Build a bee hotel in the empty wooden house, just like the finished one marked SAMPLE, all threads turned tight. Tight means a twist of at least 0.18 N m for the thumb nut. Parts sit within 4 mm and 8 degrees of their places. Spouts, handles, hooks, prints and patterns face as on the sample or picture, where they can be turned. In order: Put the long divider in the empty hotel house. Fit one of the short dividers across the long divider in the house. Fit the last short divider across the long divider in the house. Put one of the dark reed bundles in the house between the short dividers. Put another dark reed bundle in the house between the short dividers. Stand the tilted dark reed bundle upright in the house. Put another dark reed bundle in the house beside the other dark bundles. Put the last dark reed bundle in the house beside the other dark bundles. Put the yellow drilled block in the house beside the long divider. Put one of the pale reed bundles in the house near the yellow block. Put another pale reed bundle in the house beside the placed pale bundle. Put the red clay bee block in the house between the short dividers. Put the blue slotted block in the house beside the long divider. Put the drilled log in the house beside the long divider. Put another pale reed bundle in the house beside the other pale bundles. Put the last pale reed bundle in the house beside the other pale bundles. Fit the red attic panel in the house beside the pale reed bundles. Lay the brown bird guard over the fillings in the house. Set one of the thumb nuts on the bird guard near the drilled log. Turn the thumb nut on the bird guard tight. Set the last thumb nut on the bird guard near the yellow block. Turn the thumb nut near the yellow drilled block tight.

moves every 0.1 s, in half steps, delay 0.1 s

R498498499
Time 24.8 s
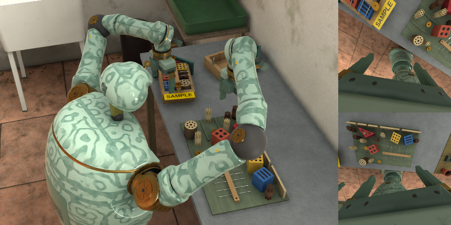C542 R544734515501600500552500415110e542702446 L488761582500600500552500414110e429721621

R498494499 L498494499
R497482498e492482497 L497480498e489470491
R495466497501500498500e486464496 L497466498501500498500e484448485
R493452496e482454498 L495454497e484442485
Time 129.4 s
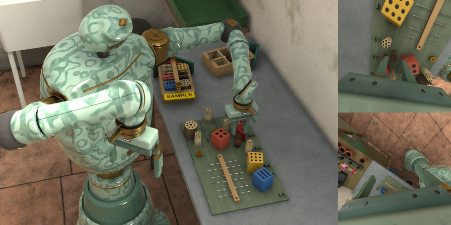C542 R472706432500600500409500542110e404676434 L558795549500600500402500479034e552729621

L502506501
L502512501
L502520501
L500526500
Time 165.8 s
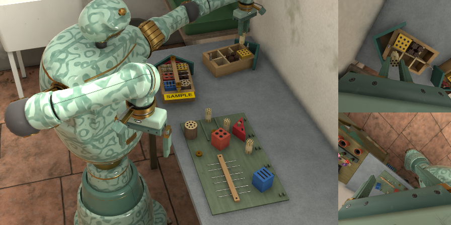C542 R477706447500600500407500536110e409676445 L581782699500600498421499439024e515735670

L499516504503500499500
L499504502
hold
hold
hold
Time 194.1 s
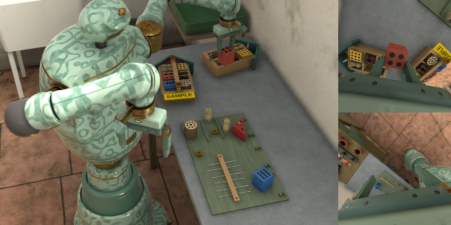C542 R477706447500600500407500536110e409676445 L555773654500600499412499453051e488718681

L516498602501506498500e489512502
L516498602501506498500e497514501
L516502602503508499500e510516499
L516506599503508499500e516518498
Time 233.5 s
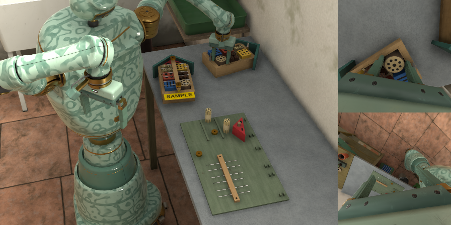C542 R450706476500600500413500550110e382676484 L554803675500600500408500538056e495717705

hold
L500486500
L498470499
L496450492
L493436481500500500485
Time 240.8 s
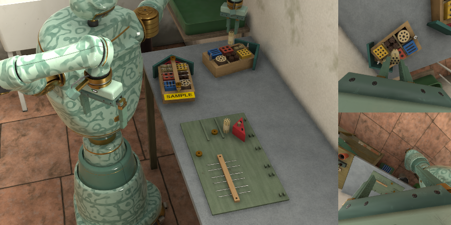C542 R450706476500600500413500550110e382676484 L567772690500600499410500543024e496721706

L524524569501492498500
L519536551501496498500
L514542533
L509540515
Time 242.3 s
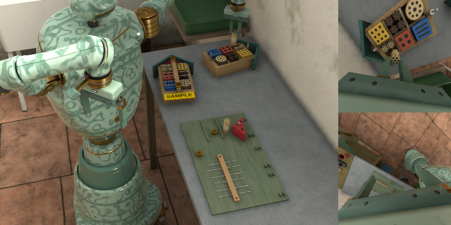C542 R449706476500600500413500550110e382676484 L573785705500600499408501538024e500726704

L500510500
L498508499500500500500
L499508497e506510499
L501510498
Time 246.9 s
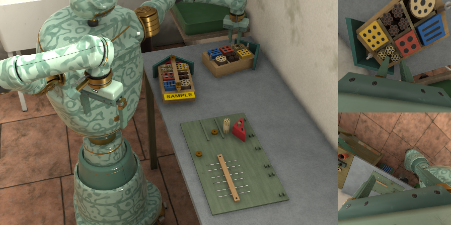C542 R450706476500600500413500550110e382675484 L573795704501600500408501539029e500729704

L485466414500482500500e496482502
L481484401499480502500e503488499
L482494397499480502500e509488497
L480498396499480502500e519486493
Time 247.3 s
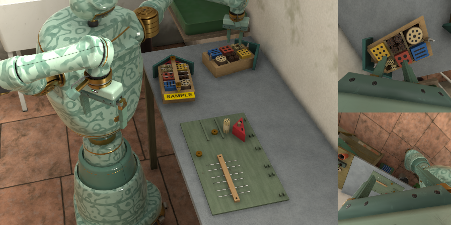C542 R449706476500600500413500550110e382676484 L570787687501600500404501529042e499725704

L480500396499482502500e527486489
L480500396500482500500e530490487
L480502396498480499500e534496484
L482500397497480501500e543496478
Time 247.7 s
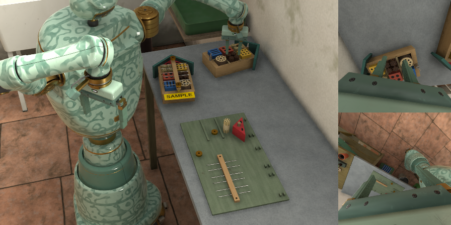C542 R450706476500600500413500550110e382676484 L565787664501600501401501515042e504722702

L481500399499482502500e553496470
L482500397499482502500e556500465
L482500397497482501500e558506459
L481500399498482499500
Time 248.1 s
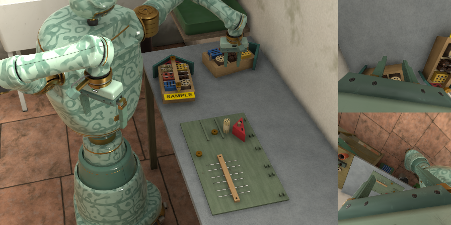C542 R450706476500600500413500550110e382675483 L561787641500600500400500500042e515721696

L481498399500482500500
L481498399499482502500
L482500397497482501500
L481500399498480499500
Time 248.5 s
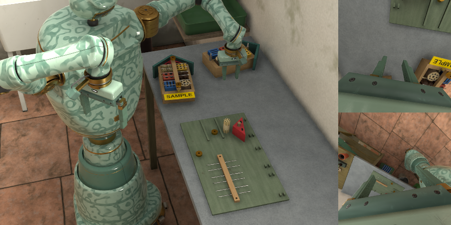C542 R450706476500600500413500550110e382675484 L557787618500600500401500486042e529723685

L481498399500480500500
L482498400500482500500
L482500400498482499500
L482506404498480499500
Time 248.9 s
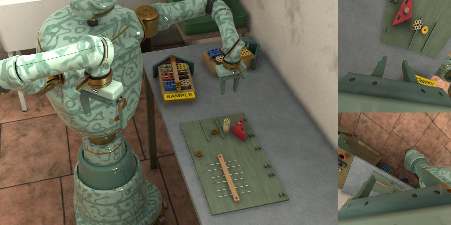C542 R450706476500600500413500550110e382675484 L553787596500600500404500472042e541726667

L483512410499480502500
L486520426499486502500
L489528447498492499500
L494530472e506508473
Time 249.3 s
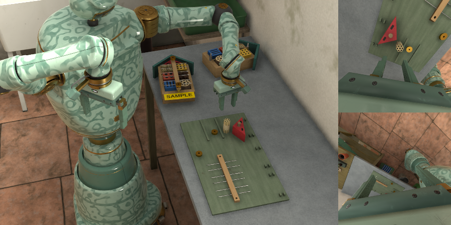C542 R450706475500600500413500550110e382675484 L549790576499600500409500460042e548728649

L498526492
L501514498
hold
hold
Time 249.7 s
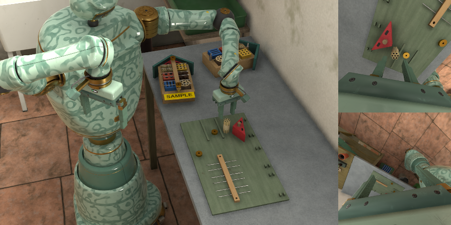C542 R450706476500600500413500550110e382675484 L549795572500600500409500458042e548730644

L499500502
hold
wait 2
L500506500
L500514500
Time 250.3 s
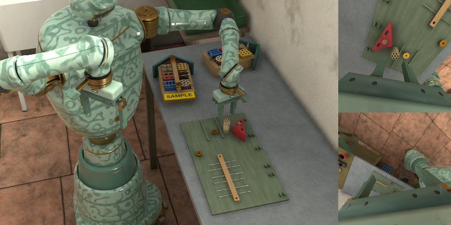C542 R450706476500600500413500550110e382675484 L549795572500600500409500458042e548730645

L500522500
L500526500
L500522500
L497516501
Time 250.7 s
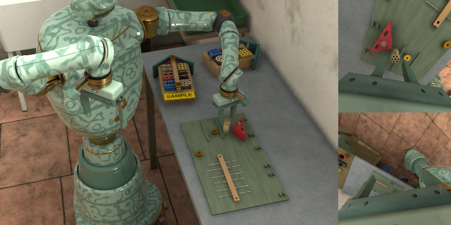C542 R450706476500600500413500550110e382675484 L549801572500600500409500458042e548732644

L499508502
hold
hold
L498498499500498500478
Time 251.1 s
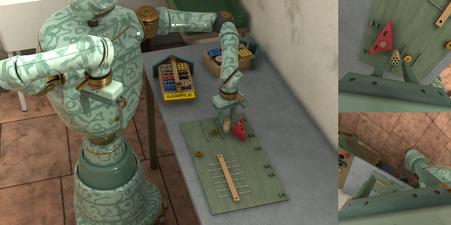C542 R450706476500600500413500550110e382675484 L549802572500600500409500458042e548733644

hold
hold
L499500502
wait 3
L500486500
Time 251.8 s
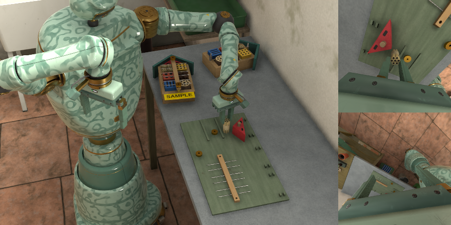C542 R450706476500600500413500550110e382675484 L549802572500600500410500457024e548733644

L500470500
L500448500
L499430502
L501420503
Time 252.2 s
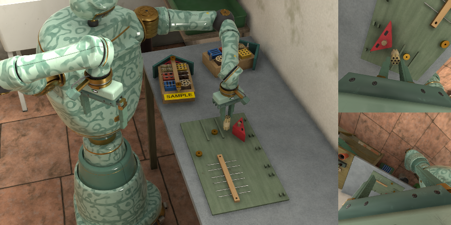C542 R450706476500600500413500550110e382676484 L549796572500600499410500457024e548730645

L502418508
L507420533500504500500
L512430561500510500500
L518454586502516501500
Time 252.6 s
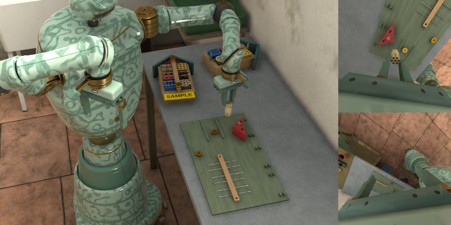C542 R450706475500600500413500550110e382675484 L549778575501600499409500459024e548723649

L520476600502520501500
L523492604502520501500
L521500605502518501500
L523500606502518501500
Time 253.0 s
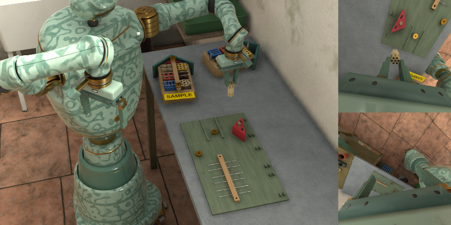C542 R450706476500600500413500550110e382676484 L554771596500600499404500471024e541722668

L523500606501520498500
L523502606501518498500
L523500604502518501500
L523498604502518501500
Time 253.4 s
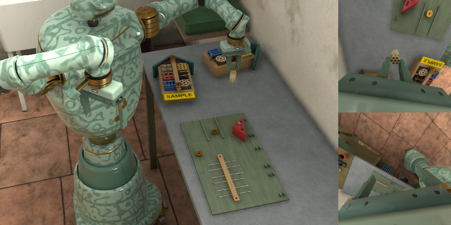C542 R450706476500600500413500550110e382676484 L559771619500600499401500485024e528722685

L523500604501518498500e445510547
L521500605501518498500
L521500605502518501500
L523500604502518501500
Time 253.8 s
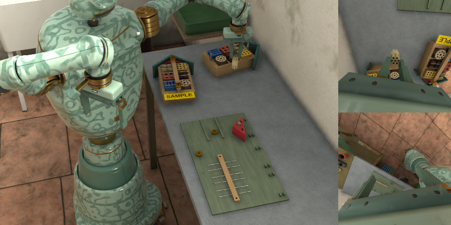C542 R450706476500600500413500550110e382675484 L564771642500600499400500499024e516724696

L524500602501518498500e461514522
L523500604501518498500e467518517
L523500604501520498500e475516512
L524498605501520498500e483516508
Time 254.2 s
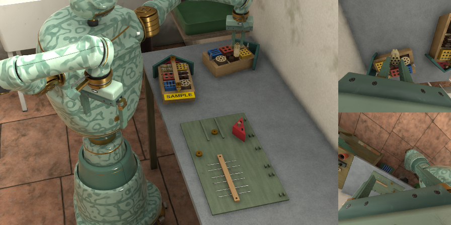C542 R450706476500600500413500550110e382675484 L570772665500600499401500513024e507726701

L524498605503518499500e491514503
L523502604503518499500e499514502
L523504599503520499500e506512494
L521514591501520498500e510516492
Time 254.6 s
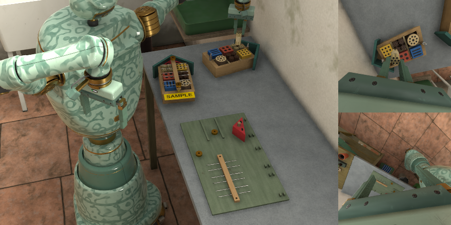C542 R450706476500600500413500550110e382675484 L575772688500600499404500527024e504730702

L519524577501516498500e513518492
L514534555503510499500e515516491
L510542535
L507540519
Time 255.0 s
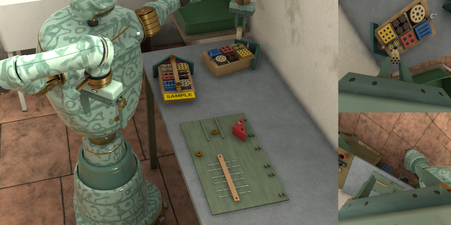C542 R450706476500600500413500550110e382675484 L578777705500600499408500538024e507733700

L503532507
L502516501
hold
hold
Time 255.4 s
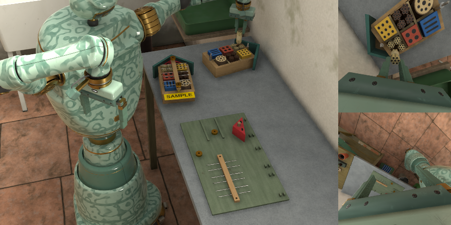C542 R450706476500600500413500550110e382675483 L579784708500600500408500539024e507735700

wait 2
L500500500
L499506502
L499510502
L499510502
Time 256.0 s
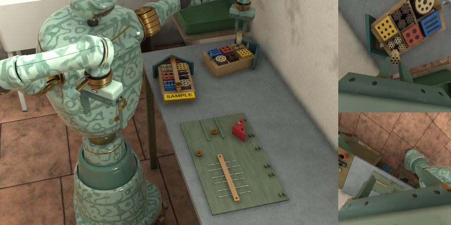C542 R450706476500600500413500550110e382675484 L579785708500600500408500539024e507735700

L500508500
L499508497
L499510497498500499500
L498510499
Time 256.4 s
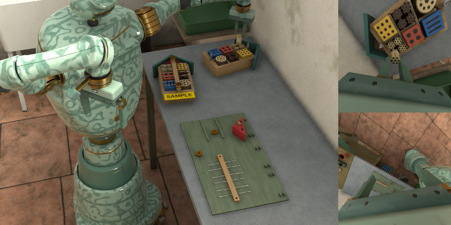C542 R450706476500600500413500550110e382675484 L579787707500600500408500539024e507736700

L498510499
L498510499
L498510499
L500510500
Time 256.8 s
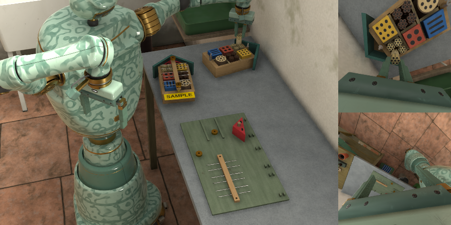C542 R450706476500600500413500550110e382675484 L579790707501600500408501539024e507737700

L500508500
L500508500
L499510502
L499510502
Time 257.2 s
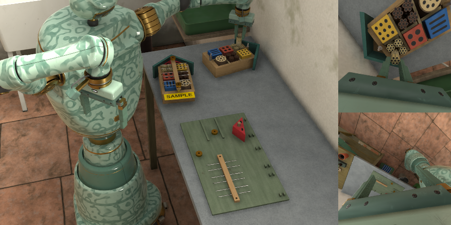C542 R450706476500600500413500550110e382675484 L579792707501600500408501539024e507737700

L499510502
L500510500
L500510500e499512497
L500508500
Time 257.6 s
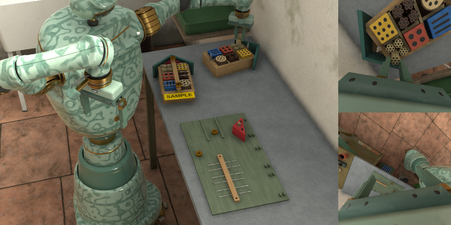C542 R450706476500600500413500550110e382675484 L579794707501600500408501539024e507738699

L499510502
L499510502
L498510499
L498508499
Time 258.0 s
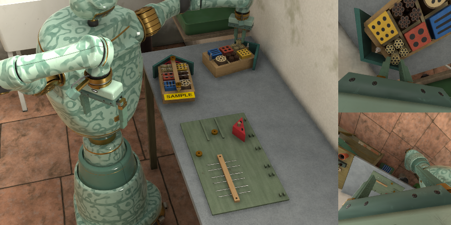C542 R450706476500600500413500550110e382675484 L579797707501600500408501539024e507740699

L500508500
L500510500
L500510500
L499510502
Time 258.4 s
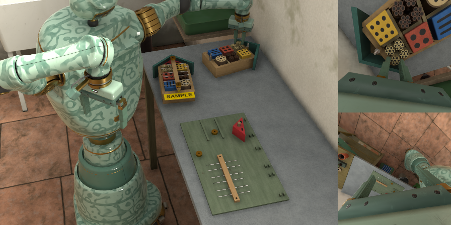C542 R450706476500600500413500550110e382675484 L579799707501600500408501539024e507740699

L499510502
L500510500
L500506500
L498502499
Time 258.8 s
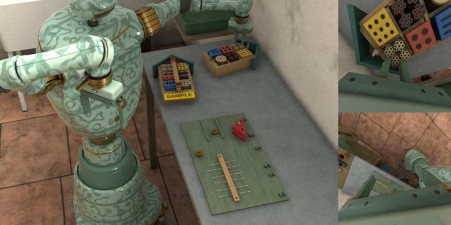C542 R450706476500600500413500550110e382675484 L579801707501600500408501539024e507741699

hold
hold
hold
L500502500500500500510
L500502500500500500505
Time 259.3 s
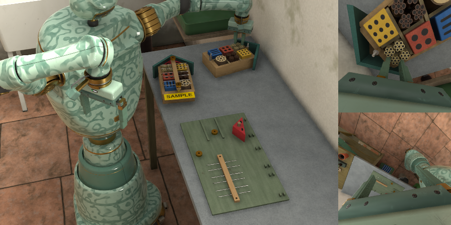C542 R449706476500600500413500550110e382675484 L579801707501600500408501539024e507741699

hold
hold
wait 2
L499486502
L498472499
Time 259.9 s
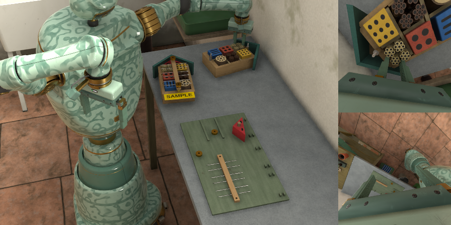C542 R450706476500600500413500550110e382675484 L579802707501600500408501539029e507741699

L499452490
L497438479
L494446451500510500500e494490506
L490464424500520500500e495498504
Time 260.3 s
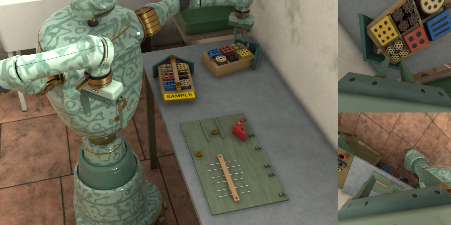C542 R450706476500600500413500550110e382675484 L579792705501600500408501539029e506737700

L489480409499524502500e496496502
L487490400499526502500e503496499
L487496396499528502500
L487500396499528502500
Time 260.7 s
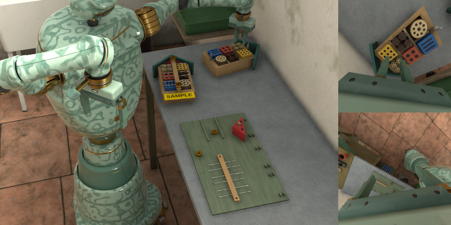C542 R450706476500600500413500550110e382675484 L577787686501600500416501554029e505737701

L487500396500526500500
L487500396500524500500e529494485
L485500396497526501500
L487500396497526501500
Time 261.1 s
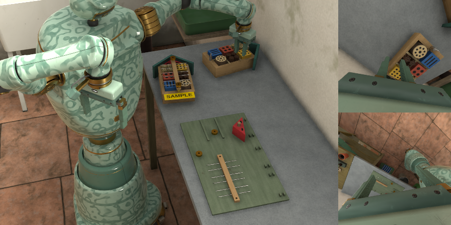C542 R450706476500600500413500550110e382675484 L574787664501600501428500569029e510734698

L487500396499526502500
L486500397499526502500
L486498397497524501500
L486500397497524501500
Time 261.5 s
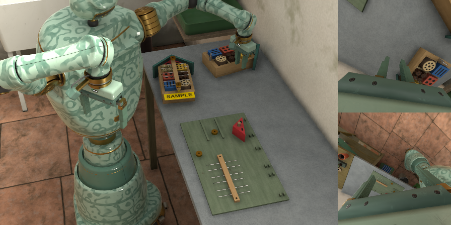C542 R450706476500600500413500550110e382675484 L571787641500600500443500582029e520730693

L486500397500526500500
L488498399500526500500
L488498399498524499500
L488498399497524501500e552470429
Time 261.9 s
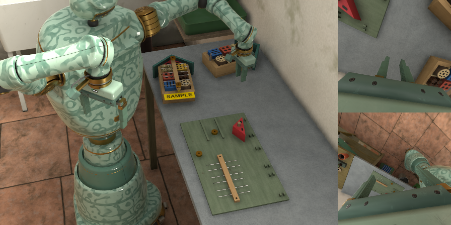C542 R450706476500600500413500550110e382675484 L568787618500600501460500592029e532724681

L488498399497526501500e549464422
L488498399498526499500
L488500399500526500500
L488500399500526500500
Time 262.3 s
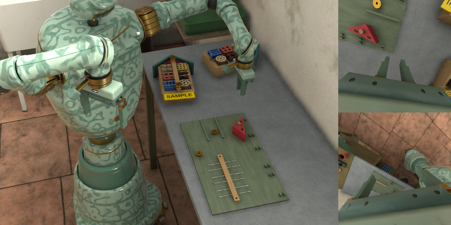C542 R450706476500600500413500550110e382675484 L565787596500600500478500598029e543717663

L489504404498528499500
L490512414498528499500
L493522431497518501500
L494530451
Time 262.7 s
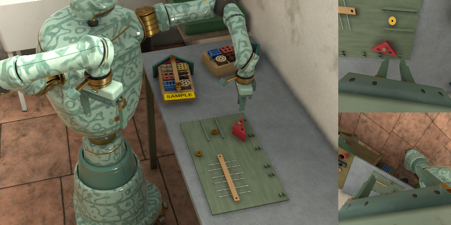C542 R450706476500600500413500550110e382675484 L562788575500600500499500600029e548715643

L499530473498502499500
L501526491
L500514500
hold
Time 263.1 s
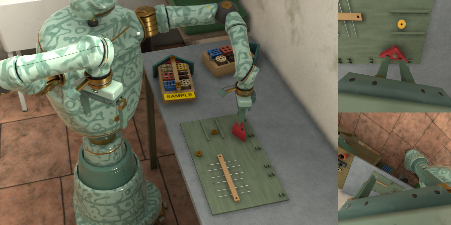C542 R450706476500600500413500550110e382675484 L562795567500600500502500600029e549718636

L500500500
hold
hold
hold
L499508502
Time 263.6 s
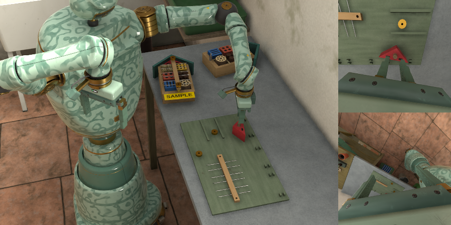C542 R450706476500600500413500550110e382675484 L562795567500600500502500600029e550718636

L499518502500498500500
L500526500
L500528500
L500526500498500499500
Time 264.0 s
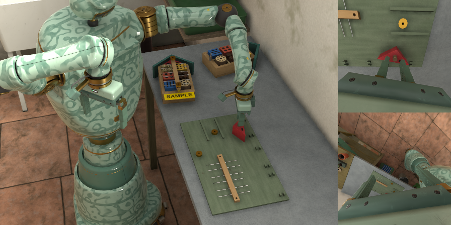C542 R450706476500600500413500550110e382675484 L562800567500600500501500600029e550720635

L499520502
L499510502
hold
hold
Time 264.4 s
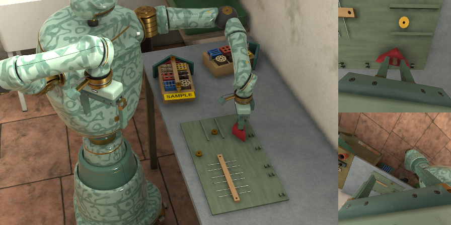C542 R450706476500600500413500550110e382675484 L562804567500600499501501600029e550722635

L500500500500500500478
hold
hold
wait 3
L497486501500500500504e500486500
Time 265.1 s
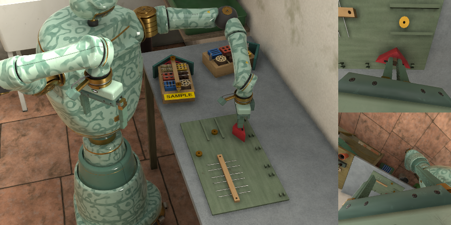C542 R450706476500600500413500550110e382675484 L562804567500600499501501600011e550722634

L497468501
L500440500
L501418503
L501406510
